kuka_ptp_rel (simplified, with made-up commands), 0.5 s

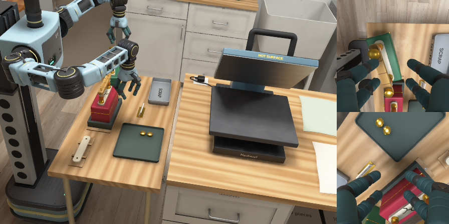R joints 100 29 -90 95 -81 93 20, 474 -81 186, 0 0 -100, -70 -72 0, 36, tips 19 -26 131, 19 26 131, -19 26 131, -19 -26 131. L joints 112 74 -86 126 -70 106 55, 353 269 254, 0 0 -100, 100 0 0, 44, tips 19 30 131, 19 -30 131, -19 -30 131, -19 30 131. Torso joints 653. Base. Camera 736 -1334 1090, -4 79 -61, 99 12 9

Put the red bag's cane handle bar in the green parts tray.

R: PTP_REL {A1 4.62, A2 -1.36, A3 2.55, A4 5.16, A5 5.37, A6 2.71, A7 26.80}
R: GRIP(36.7)
L: PTP_REL {A1 0.03, A2 -0.05, A3 0.02, A4 -0.05, A5 0.04, A6 0.04, A7 0.01}
L: GRIP(43.8)
